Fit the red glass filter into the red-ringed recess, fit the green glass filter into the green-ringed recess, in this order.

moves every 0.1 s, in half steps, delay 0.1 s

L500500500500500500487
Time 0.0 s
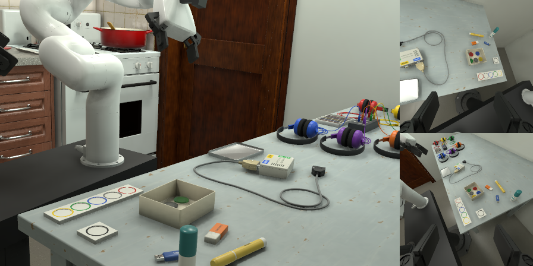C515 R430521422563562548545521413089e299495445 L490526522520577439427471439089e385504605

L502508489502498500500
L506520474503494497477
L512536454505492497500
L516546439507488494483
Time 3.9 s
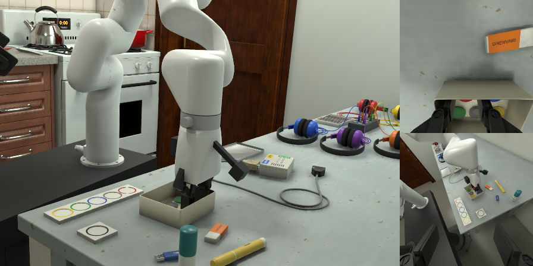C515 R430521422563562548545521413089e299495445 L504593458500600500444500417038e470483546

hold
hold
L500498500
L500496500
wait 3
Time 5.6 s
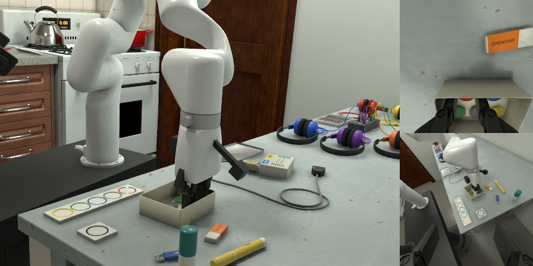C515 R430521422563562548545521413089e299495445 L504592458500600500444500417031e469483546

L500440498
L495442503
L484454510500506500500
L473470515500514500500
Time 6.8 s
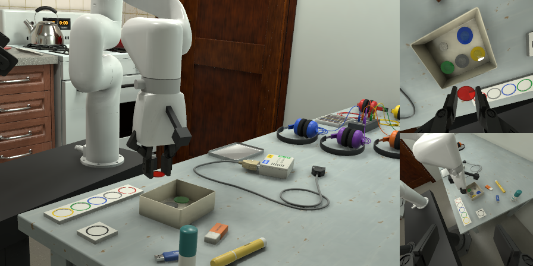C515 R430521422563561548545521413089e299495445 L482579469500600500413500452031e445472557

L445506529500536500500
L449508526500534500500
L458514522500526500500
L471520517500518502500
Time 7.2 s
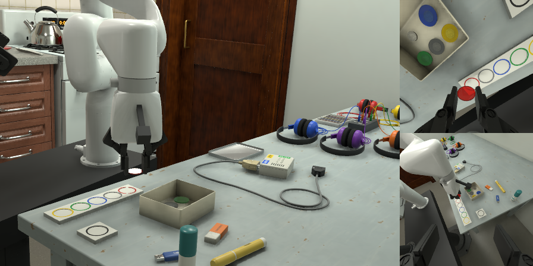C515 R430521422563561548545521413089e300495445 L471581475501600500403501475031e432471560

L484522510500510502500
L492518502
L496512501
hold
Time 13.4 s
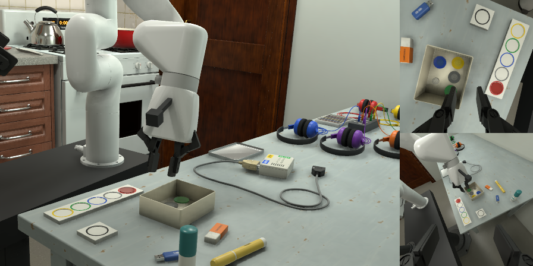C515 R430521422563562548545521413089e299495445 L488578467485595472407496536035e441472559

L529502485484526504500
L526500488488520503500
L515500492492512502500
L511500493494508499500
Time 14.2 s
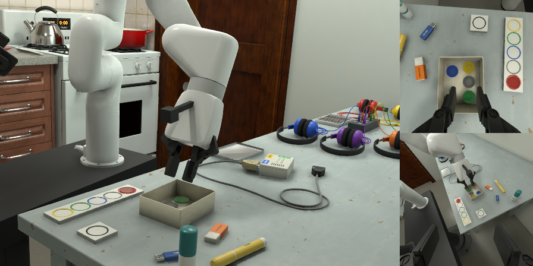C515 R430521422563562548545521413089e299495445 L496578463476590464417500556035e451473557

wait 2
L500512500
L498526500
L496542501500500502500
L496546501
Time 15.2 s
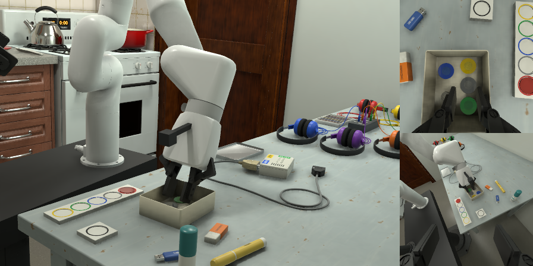C515 R430521422563562548545521413089e299495445 L495590463475590464417500556035e458476554

L503504503501500498500
L504502507505500497500
L504500509507500494500
L504498509507500494500
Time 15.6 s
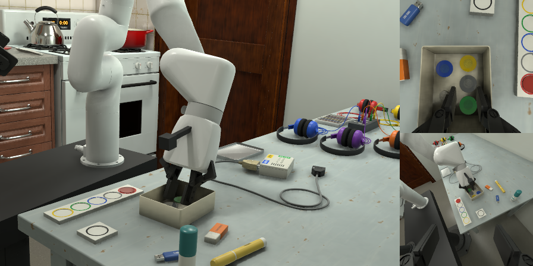C515 R430521422563562548545521413089e299495445 L496591464476591466417500556035e459476553

L504500507507500496500
L506502507507500496500
L505502505505500497500
L503502503503500497500
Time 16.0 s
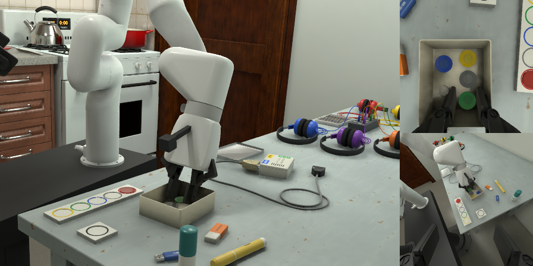C515 R430521422563562548545521413089e299495445 L497591466479593470418500557035e457476553

L502500501
L500500500501500498500
hold
L500500500
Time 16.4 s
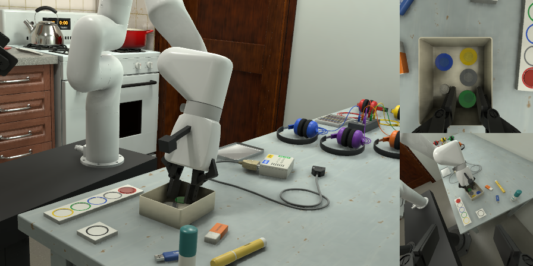C515 R430521422563562548545521413089e299495445 L497591466481594472417500556035e457476553

hold
L500500500500500500493
L500500500
hold
hold
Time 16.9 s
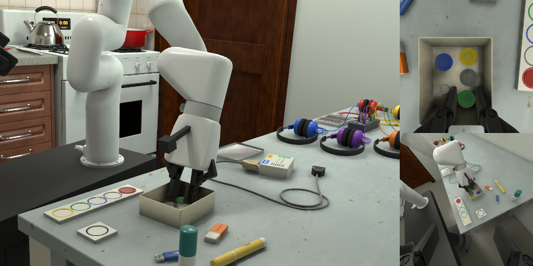C515 R430521422563562548545521413089e299495445 L497591466481594472417500556031e457476553

hold
L500500500500500500496
hold
hold
L500478500
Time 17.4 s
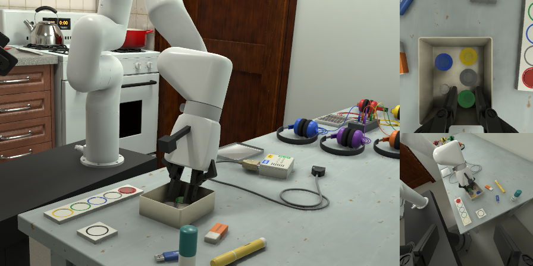C515 R430521422563562548545521413089e299495445 L497591466481594472417500556031e457476553

L500456500
L498436499
L487440497
L465452490
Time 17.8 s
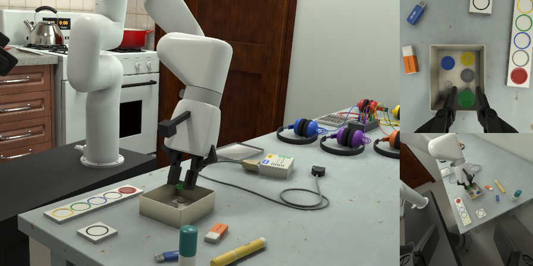C515 R430521422563562548545521413089e299495445 L496582466481594472417501556031e452474556

L436474482
L408494476
L403502471
L392508470
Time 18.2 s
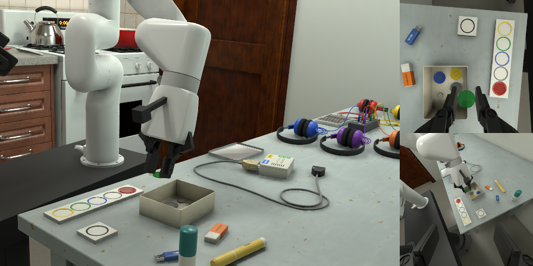C515 R430521422563562548545521413089e299495445 L482577462481594472417500556031e444472558

L394508469
L394508469
L399510472
L414512475
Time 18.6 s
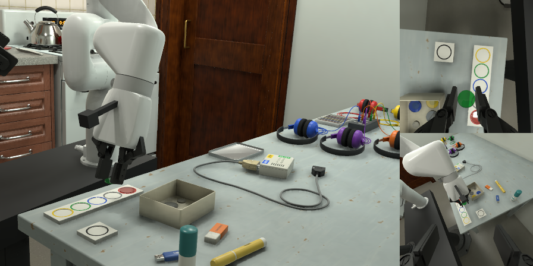C515 R430521422563562548545521413089e299495445 L460579455481594472417500556031e439472558

L432522483
L461526491
L485522495
L498514499
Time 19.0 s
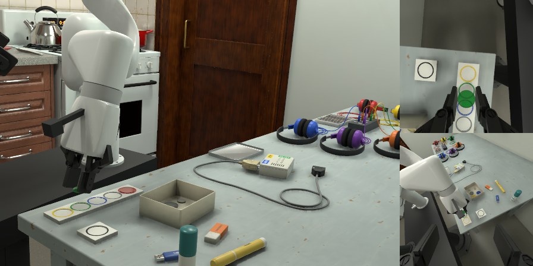C515 R430521422563562548545521413089e299495445 L448583452481594472417500556031e439472556

L498506500
hold
hold
hold
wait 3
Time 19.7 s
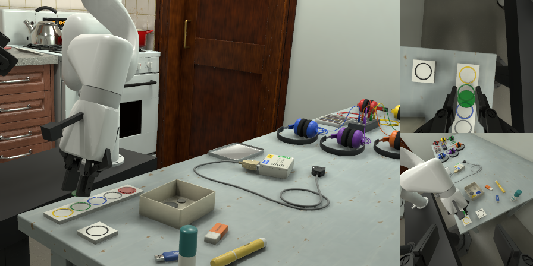C515 R430521422563562548545521413089e299495445 L448584452481594472417500556031e440472555

hold
L502516500
L502530500
L500532500
L500520498
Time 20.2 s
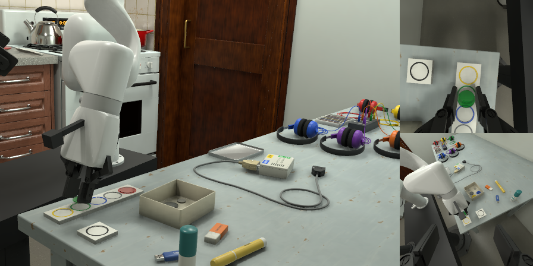C515 R430521422563562548545521413089e299495445 L448588452481594472417500556031e443473553

L500512500
L500508502
hold
hold
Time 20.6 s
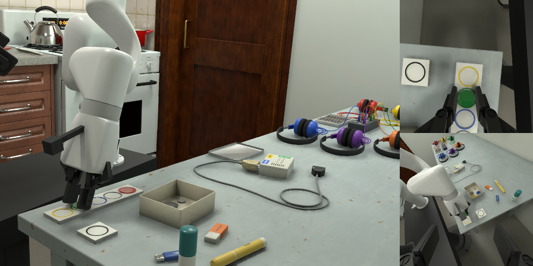C515 R430521422563562548545521413089e299495445 L448590452481594472417500556031e445474551

hold
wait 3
L502500500500498500510
hold
hold
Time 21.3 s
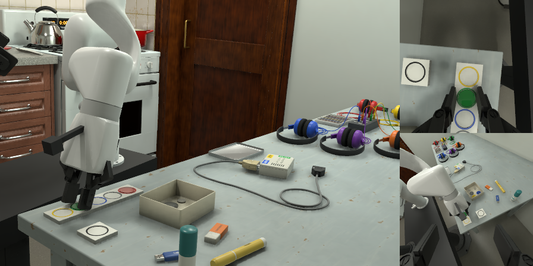C515 R430521422563562548545521413089e299495445 L448590452481594472417500556041e445474551

hold
hold
L500500500500500500493
hold
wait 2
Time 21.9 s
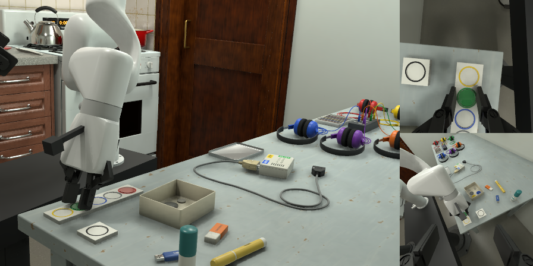C515 R430521422563562548545521413089e299495445 L448590452481594472417500556034e445474551

hold
L500496500
L500492500502502500500
L500492500511502493500
L500498502520500487500
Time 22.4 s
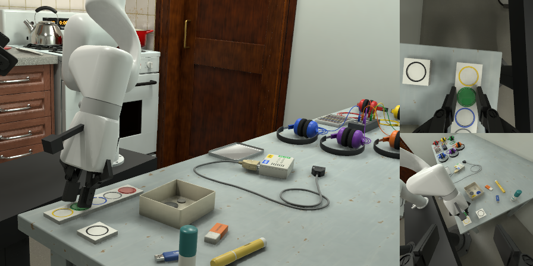C515 R430521422563562548545521413089e299495445 L448589452482595473417500556034e445473551

L499502506525500484500
L504502507526500481500
L503502505526500481500
L503502503525500482500
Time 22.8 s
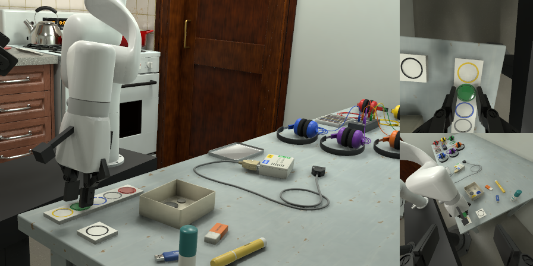C515 R430521422563562548545521413089e299495445 L448590453493599490417500556034e446474549

L502500501516500488500
hold
L500500502502500500500
L500500500500500500482
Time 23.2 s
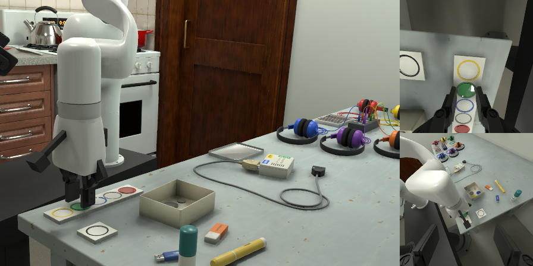C515 R430521422563562548545521413089e299495445 L449590453500600500417500556034e447476545

hold
hold
hold
hold
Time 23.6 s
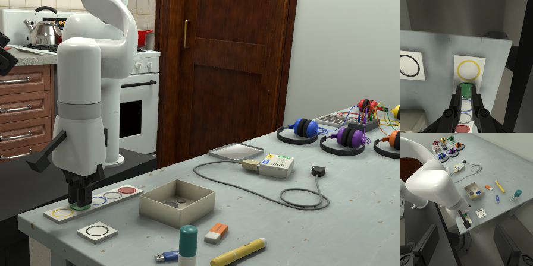C515 R430521422563562548545521413089e299495445 L449590453500600500417500556016e447476545

L498504500
L498510500
L500510500
L502506500
hold
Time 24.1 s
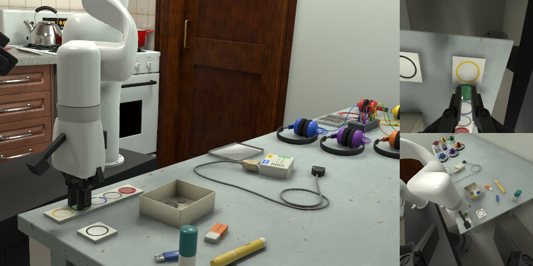C515 R430521422563562548545521413089e299495445 L449591453500600500417500556016e448476544

hold
L500482500
L500460502500500500518
L499438502496500499500
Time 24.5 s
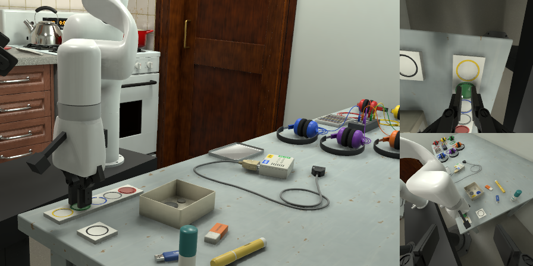C515 R430521422563562548545521413089e299495445 L449589454500600500417500556016e447476545

L498434509494500499536
L497442515484500500500
L496456517471500499525
L498466525464500496500
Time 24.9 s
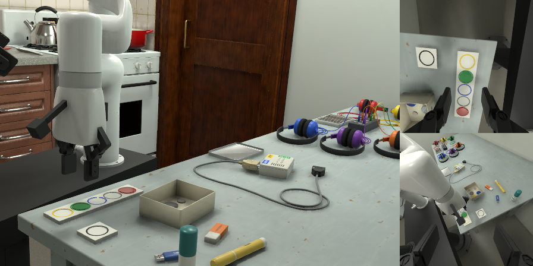C515 R430521422563561548545521413089e299495445 L448576455501600490417506556055e439472555

L500464527462500497528
L501464529464500496500
L500464527464500496500
L499466523467500498500
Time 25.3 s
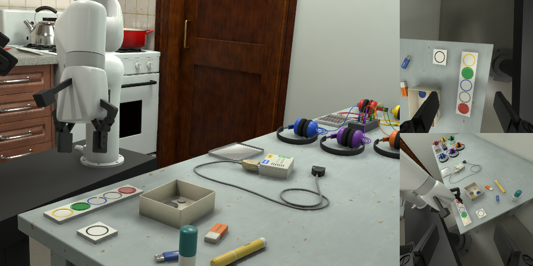C515 R430521422563561548545521413089e299495445 L448568461504593464418523552089e424472573

L499472521471498499500e478516565
L498478517479500497500
L498486511485500497500
L501494504
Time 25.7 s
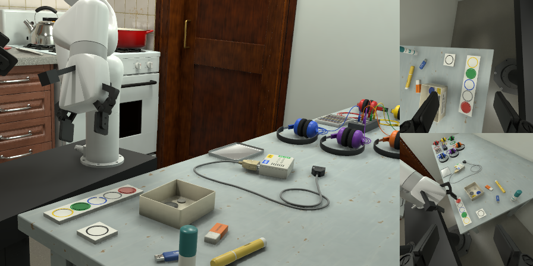C515 R430521422563561548545521413089e299495445 L447563465506585447419535547089e418475587

L499498502498500500500
hold
hold
hold
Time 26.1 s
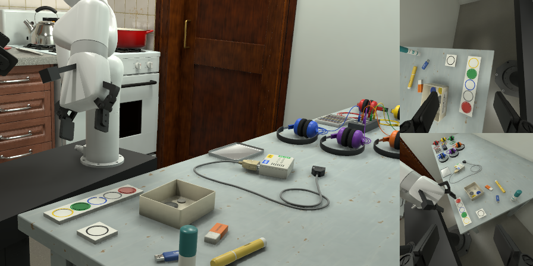C515 R430521422563562548545521413089e299495445 L447562466506584446418535545089e418476590

hold
hold
hold
hold
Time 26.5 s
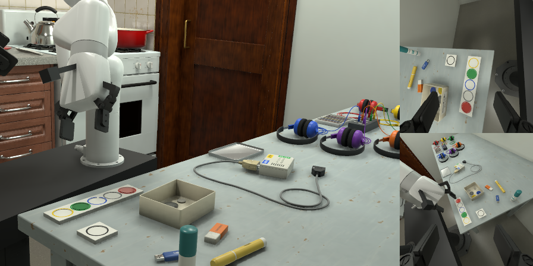C515 R430521422563562548545521413089e299495445 L447562466506584446418535546089e418476590

hold
hold
